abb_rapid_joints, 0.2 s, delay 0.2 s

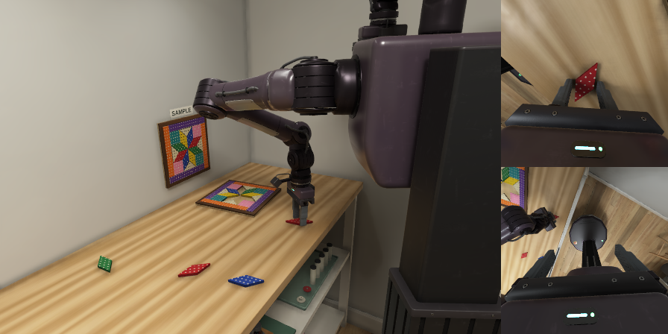R joints 165 11 -109 108 -57 68 -164, 307 27 471, 0 0 -100, 0 -100 0, 110. L joints 81 58 -115 120 -63 -20 79, 330 229 18, -1 0 -100, 94 35 -1, 45. Torso joints 762. Base. Camera -601 308 528, 94 8 -33, 7 -100 -4
T_ROB_R: MoveAbsJ [164.6,11.2,-108.5,108.0,-56.9,68.1,-164.1], vmax, fine, tool0;
T_ROB_R: g_MoveTo 110.0;
T_ROB_L: MoveAbsJ [80.5,58.4,-114.8,120.3,-63.4,-20.1,78.7], vmax, fine, tool0;
T_ROB_L: g_MoveTo 44.6;
Set_torso [762.3];
Set_base [0.0,0.0,0.0];

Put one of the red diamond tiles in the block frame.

T_ROB_L: MoveAbsJ [80.4,58.5,-114.8,120.5,-63.2,-20.8,78.9], vmax, fine, tool0;
T_ROB_L: g_MoveTo 24.1;
Set_base [0.1,0.0,0.0];
